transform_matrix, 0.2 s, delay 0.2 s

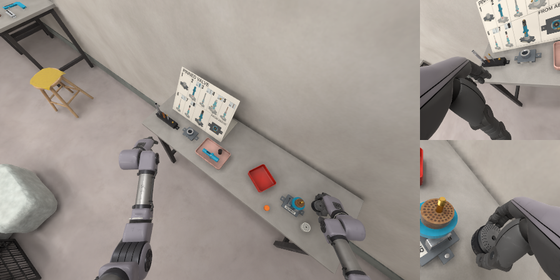R 314 -543 89, 0 0 -100, 95 -31 0, 50, tips 15 14 124, 23 79 125, 5 80 125, -12 43 55, -28 40 51. L 571 262 217, 0 0 -100, -100 0 0, 96, tips 15 12 123, 26 -105 124, 5 -106 125, -16 -106 122, -40 -102 103. Base. Camera 223 -2 1034, 45 -2 -89, -4 -100 0
right matrix: 0.306 0.952 -0.002 0.314 0.952 -0.306 0.003 -0.543 0.003 -0.003 -1.000 0.089; gripper: 0.050; thumb: 0.015 0.014 0.124; index: 0.023 0.079 0.125; middle: 0.005 0.080 0.125; ring: -0.012 0.043 0.055; little: -0.028 0.040 0.051
left matrix: 0.000 -1.000 0.001 0.571 -1.000 0.000 0.001 0.262 -0.001 -0.001 -1.000 0.217; gripper: 0.096; thumb: 0.015 0.012 0.123; index: 0.026 -0.105 0.124; middle: 0.005 -0.106 0.125; ring: -0.016 -0.106 0.122; little: -0.040 -0.102 0.103
base: 0.000 0.000 0.000

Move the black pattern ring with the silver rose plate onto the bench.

right matrix: 0.339 0.941 -0.002 0.310 0.941 -0.339 -0.005 -0.564 -0.006 0.000 -1.000 0.023; gripper: 0.035; thumb: 0.016 0.032 0.121; index: 0.022 0.070 0.124; middle: 0.005 0.070 0.123; ring: -0.012 0.042 0.056; little: -0.027 0.040 0.051
left matrix: 0.000 -1.000 0.000 0.571 -1.000 0.000 0.000 0.262 0.000 0.000 -1.000 0.217
